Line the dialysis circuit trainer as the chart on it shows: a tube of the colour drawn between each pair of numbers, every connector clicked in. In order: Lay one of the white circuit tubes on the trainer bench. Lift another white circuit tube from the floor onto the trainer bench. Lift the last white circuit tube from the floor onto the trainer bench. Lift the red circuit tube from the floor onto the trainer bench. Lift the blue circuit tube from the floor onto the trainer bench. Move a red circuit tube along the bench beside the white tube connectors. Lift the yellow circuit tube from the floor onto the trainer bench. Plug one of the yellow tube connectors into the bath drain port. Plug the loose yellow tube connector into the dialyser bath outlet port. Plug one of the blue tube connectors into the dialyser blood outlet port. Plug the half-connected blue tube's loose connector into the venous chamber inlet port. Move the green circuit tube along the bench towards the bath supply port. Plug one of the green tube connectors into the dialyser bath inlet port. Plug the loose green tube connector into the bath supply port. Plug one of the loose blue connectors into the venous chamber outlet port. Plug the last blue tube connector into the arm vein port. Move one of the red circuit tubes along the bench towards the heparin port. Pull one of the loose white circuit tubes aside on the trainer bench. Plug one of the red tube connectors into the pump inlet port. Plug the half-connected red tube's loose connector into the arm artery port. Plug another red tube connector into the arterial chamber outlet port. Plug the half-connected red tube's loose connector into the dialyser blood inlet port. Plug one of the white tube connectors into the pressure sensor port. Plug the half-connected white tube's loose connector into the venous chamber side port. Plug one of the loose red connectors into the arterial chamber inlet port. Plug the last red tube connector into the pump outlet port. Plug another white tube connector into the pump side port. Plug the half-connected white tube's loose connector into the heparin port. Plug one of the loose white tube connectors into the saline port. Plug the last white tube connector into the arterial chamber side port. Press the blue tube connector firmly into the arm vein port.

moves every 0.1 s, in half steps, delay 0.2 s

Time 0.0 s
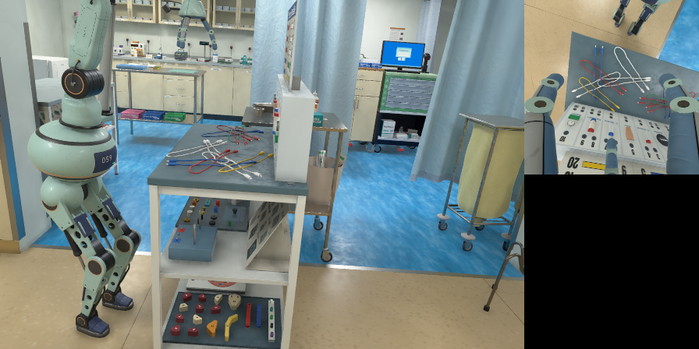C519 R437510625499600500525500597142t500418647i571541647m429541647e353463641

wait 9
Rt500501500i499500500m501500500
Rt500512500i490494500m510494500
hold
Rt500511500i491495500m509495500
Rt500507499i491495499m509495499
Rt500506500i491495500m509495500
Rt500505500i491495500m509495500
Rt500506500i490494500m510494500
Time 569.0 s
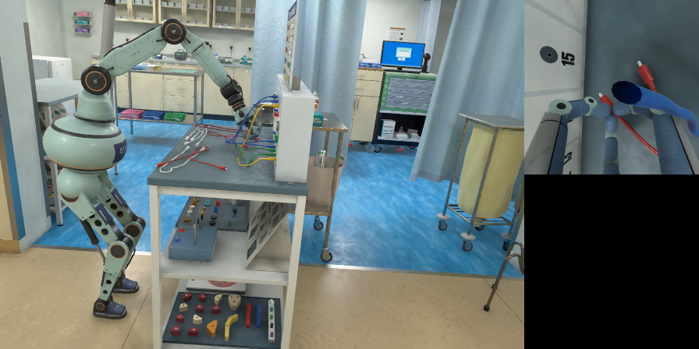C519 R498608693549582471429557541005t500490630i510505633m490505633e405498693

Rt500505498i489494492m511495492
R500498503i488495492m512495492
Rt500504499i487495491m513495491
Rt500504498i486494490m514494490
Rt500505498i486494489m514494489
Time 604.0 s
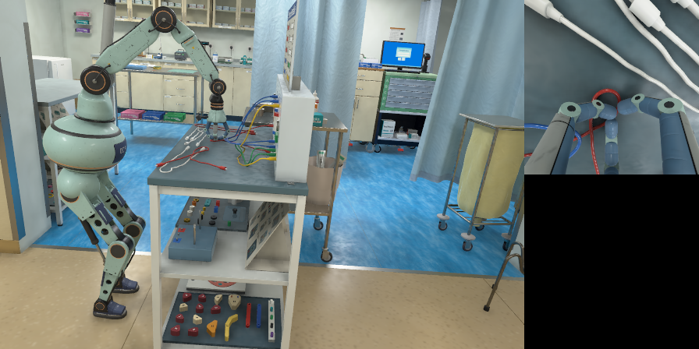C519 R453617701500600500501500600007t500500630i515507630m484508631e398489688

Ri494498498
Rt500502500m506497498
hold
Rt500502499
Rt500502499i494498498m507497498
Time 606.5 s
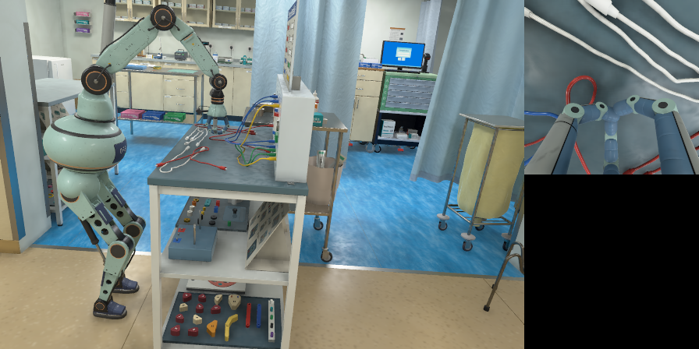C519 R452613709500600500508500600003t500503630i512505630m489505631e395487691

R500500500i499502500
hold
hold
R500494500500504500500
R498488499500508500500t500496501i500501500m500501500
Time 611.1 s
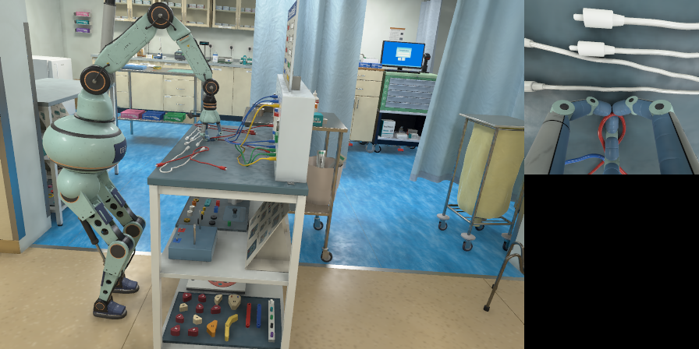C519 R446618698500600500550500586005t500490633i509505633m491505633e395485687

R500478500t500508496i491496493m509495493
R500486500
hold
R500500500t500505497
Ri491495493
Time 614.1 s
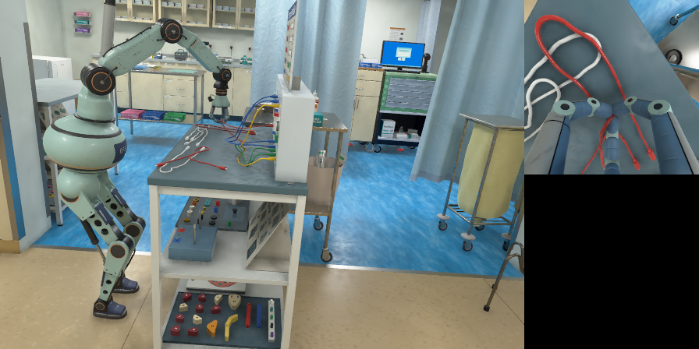C519 R452611764500600499597500525002t500493631i508504633m491506633e396502720

R511512513
R505508506501502498500
hold
hold
hold
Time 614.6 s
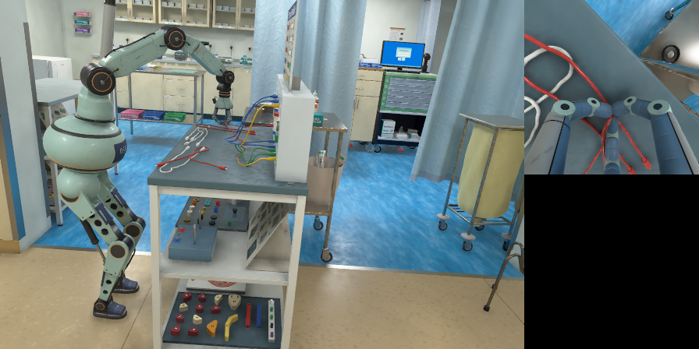C519 R455614769500600499598500519002t500493631i508504633m491506633e397506722

Rt500494503i497499500m503497500
Ri505504503m495502503
Rt500494503i505504503m495502503
Rt500494502i504505503m495503503
Rt500494502i505504503m494503503
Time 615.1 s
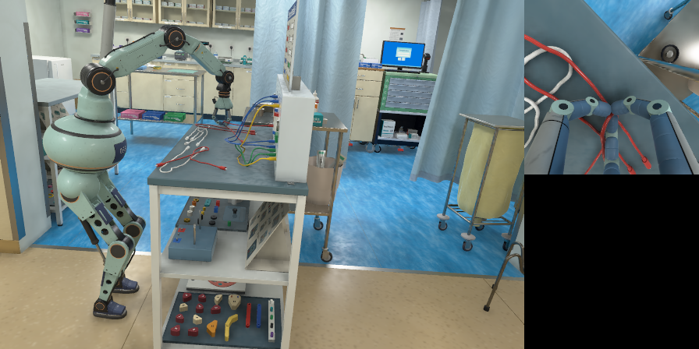C519 R455614769500600499598500519007t500488633i510504635m489506634e397506722

Rt500494502i505503503m494503503
Rt500495502i506503503m494503503
Rt500495501i506503503m494503503
Rt500495501i506503503m494504503
Rt500496500i506503502m494504502
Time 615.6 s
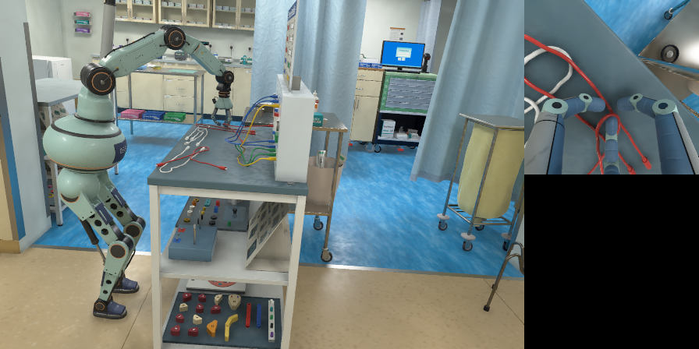C519 R455614769500600499598500519025t500480636i517510639m481511639e397506722

Rt500496500i506504502m494504502
Rt500496500i506504502m495503502
Ri506504502m496502502
R500492500t500497502i505503502m497502502
R500478500t500497503i504502502
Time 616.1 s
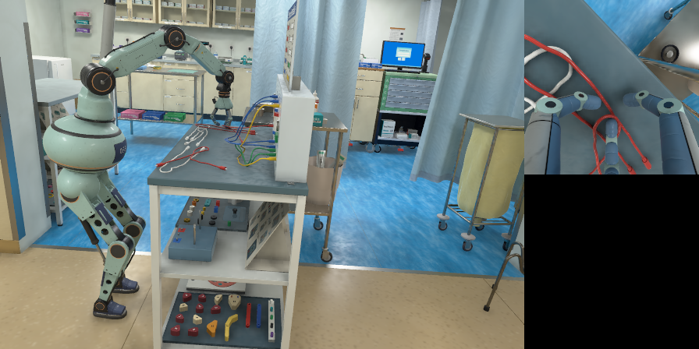C519 R455614769500600499598500519042t500473637i525515642m473516642e397506722

R500460500t500497504i503502502m498501502
R500440500t500498503i503502501m498501501
R500434500t500498503i503502501m498501501
R498448499t500497503i503501501m497501501
R500466500t500496503i502501501m498501501
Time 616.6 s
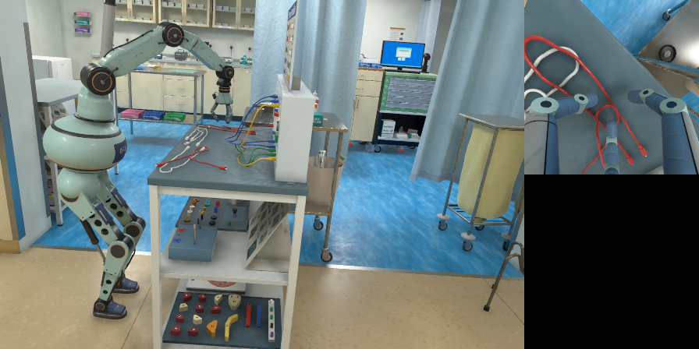C519 R455603769501600499598500519051t500469641i531518645m470517644e395500720

Rt500495502i502501501m498501501
Rt500495502m498501501
R500500500t500496502m498501501
Rt500497502
R501496496t500501495i495497488m505497488
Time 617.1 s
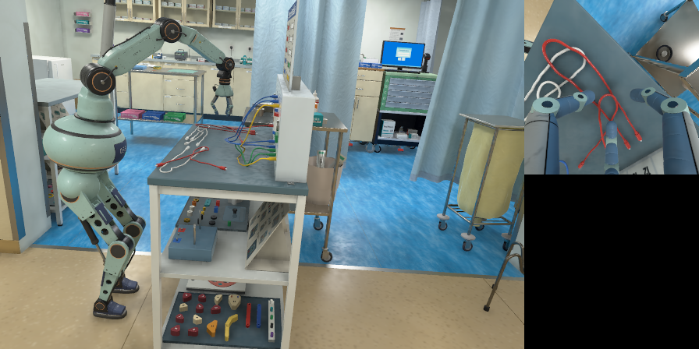C519 R455598769500600499598500519060t500463645i534519646m467519646e394499719

R505486486t500506489i494496486m506497486
R514480470499496502500t500507487i494496488m506497488
R523484450495488504500t500508491i493496495m507496495
R532490434491474506500t500506496i491495499m509495499
R534494428486462510500i490494500m510494500
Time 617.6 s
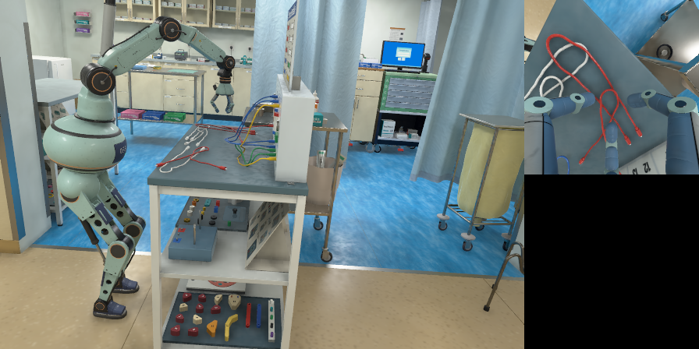C519 R457594764500600498598501522047t500468635i527515633m473515633e394497716

R532498427482454512500t500503500i495498500m504497500
R530502433479450512500t500505500i496498500m504498500
R528504436479446512500t500507500
R528506439479446512500t500505500
R527506441479446512500t500504500
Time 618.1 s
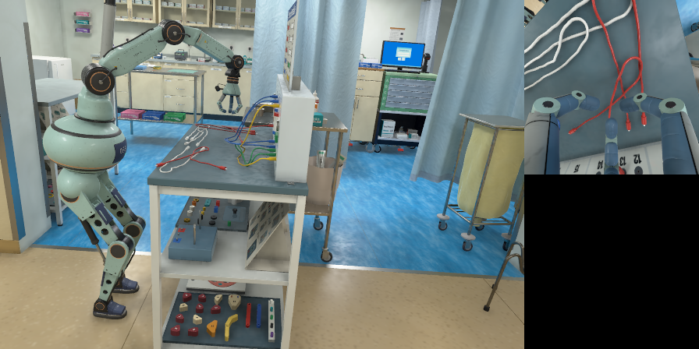C519 R466593745494598483581515557028t500476633i518510633m482510633e400503713

R526508442479446512500t500501499i497498498m503498498
R525506444479448512500t500504497i492495495m508495495
R523508443479448512500t500501499i498499499m502499499
R524512441479448512500t500501501i502501501m498501501
R526514440480448511500
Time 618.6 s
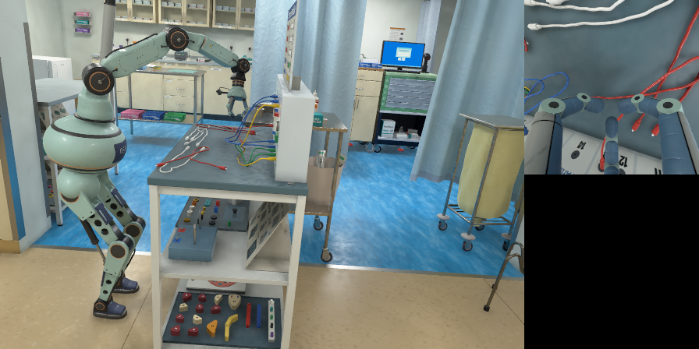C519 R473595729496593462542536584015t500481631i512507630m488507630e404508712

R527516438480448511500m497502502
R525520437482450512500
R524524439483456510500
R521528443485464507500
R517530456489474505500
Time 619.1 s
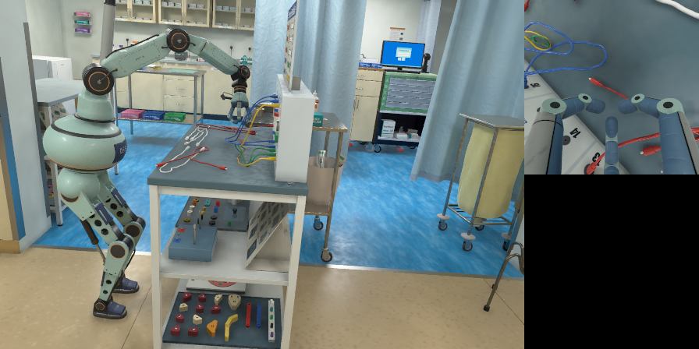C519 R480599712507585448495553585021t500481633i516509632m484509632e406508709

R511528471496488502500
R506522482
R502512494
R500504500
hold
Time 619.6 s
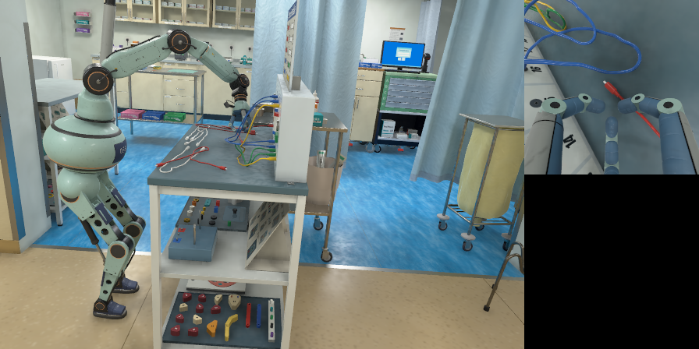C519 R484606702513582445480557580021t500481633i516509632m484509633e408510706

hold
R500502493
R499504484500502500500
R499512477500504500500
R500520473500508500500
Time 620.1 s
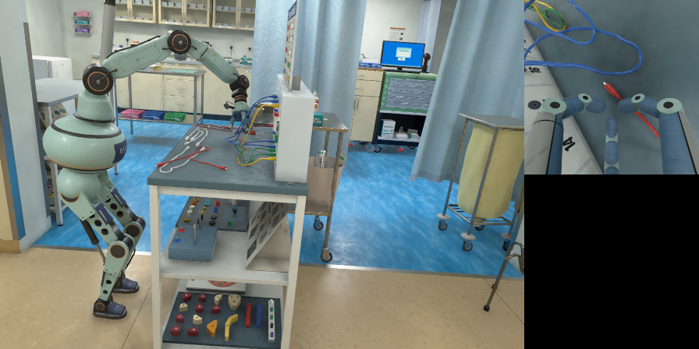C519 R484607701513582445481557580021t500481633i516509632m484509633e408510706

R499528477500508500500
R499528487500506500500
R499526494500504500500
R500524497
R501518498
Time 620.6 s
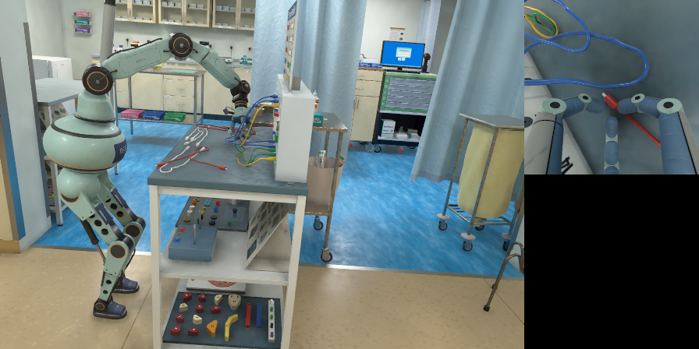C519 R484613696510582444486557581021t500481633i516509632m484509633e410513704

R500512500
R500508500
R500504500
hold
hold
R500504500t500506500i496499501m504498500
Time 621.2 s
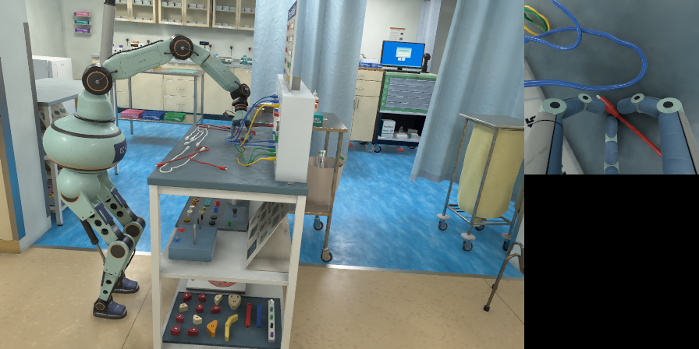C519 R484616696510582444486557581020t500481633i516508632m484508632e411515704

hold
R500506500m504498500
Rt500500499i495498500m505498500
R502508501t500499500i495498500
Ri495498500m500501500
Ri495498500m499501500
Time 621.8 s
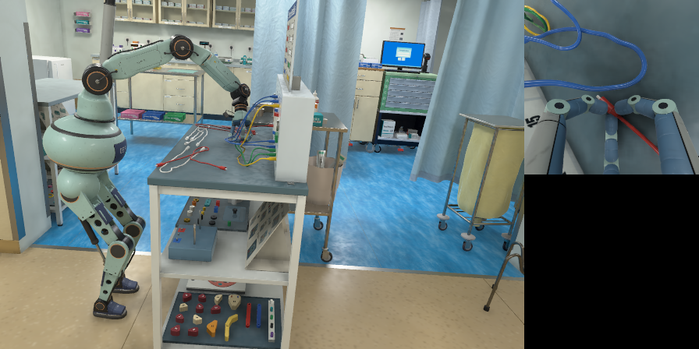C519 R484616696510582444486557581010t500485632i510505633m489506633e411515705

Rt500501499i498500498m503499498
R500500500t500504498i496498496m506497497
R501492498
R501480498i495498497m506498497
R502470497t500503499i494498496m507498496
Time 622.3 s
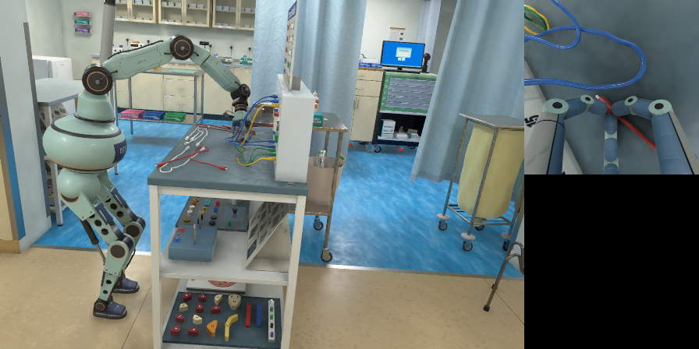C519 R484616696510582444486557581007t500486631i509504632m490504632e411515704

R506462495i493497496m508497496
R510460493t500503499i492497495m508497495
R510468493t500504498i491496494m509496494
R509476494t500504498i490496493m510496493
R505486496i489496493m510495493
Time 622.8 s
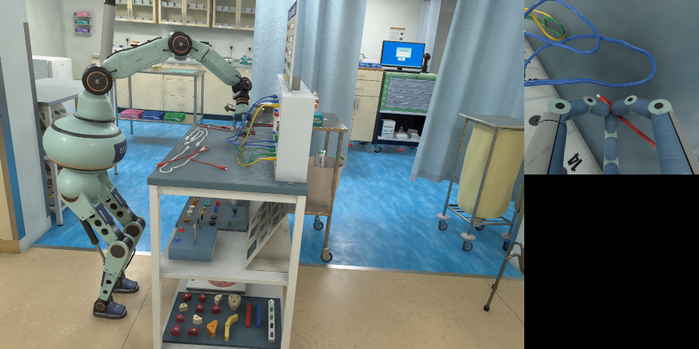C519 R486607695510582444486557581006t500488630i509503633m490504633e410511703

hold
Rt500502500m511496493
Ri489497493
R500498500t500502500
R504490498
